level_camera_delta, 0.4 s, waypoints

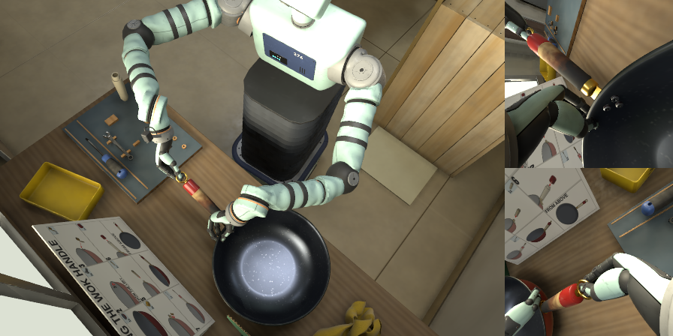R -144 922 415, 69 35 -63, -52 85 -10, 0, tips 14 41 102, 17 45 106, 4 37 101. L -26 987 262, -3 84 -54, 86 -26 -44, 0, tips 12 -34 103, 17 -43 104, 3 -44 104. Base. Camera 1070, 6 90 44, 100 -6 0

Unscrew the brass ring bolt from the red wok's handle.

R500499501489494508501t507538468i497464474m500493496 L500499500500500500501t508459467i498529479m502517489 B500500500
